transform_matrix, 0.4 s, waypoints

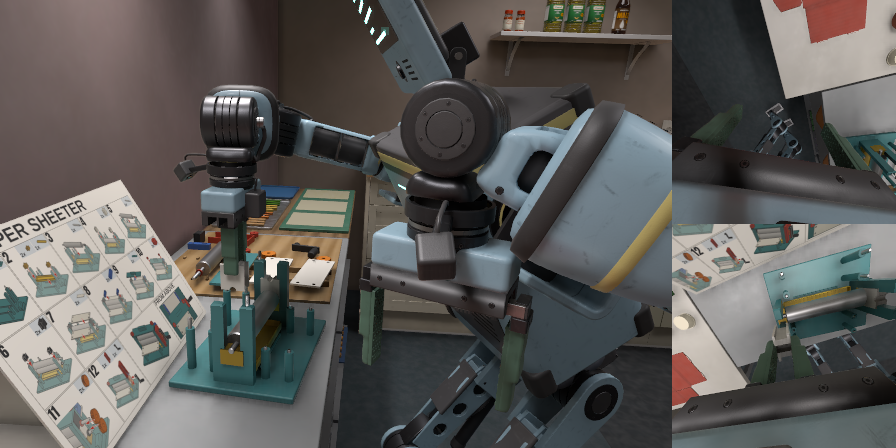R 485 68 216, -1 -1 -100, -41 -91 1, 20. L 329 419 239, 0 0 -100, 70 -71 -1, 110. Base. Camera 506 747 471, -24 -93 -27, -97 24 3
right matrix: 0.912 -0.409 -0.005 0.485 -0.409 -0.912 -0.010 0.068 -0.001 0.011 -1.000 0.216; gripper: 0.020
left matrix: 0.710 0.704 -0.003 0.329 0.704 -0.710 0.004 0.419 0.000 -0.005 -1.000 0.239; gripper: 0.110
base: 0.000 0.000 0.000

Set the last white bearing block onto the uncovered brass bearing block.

right matrix: 0.917 -0.400 -0.001 0.489 -0.400 -0.917 0.000 0.069 -0.001 0.000 -1.000 0.167; gripper: 0.011
left matrix: 0.710 0.704 -0.003 0.329 0.704 -0.710 0.004 0.418 0.000 -0.005 -1.000 0.240
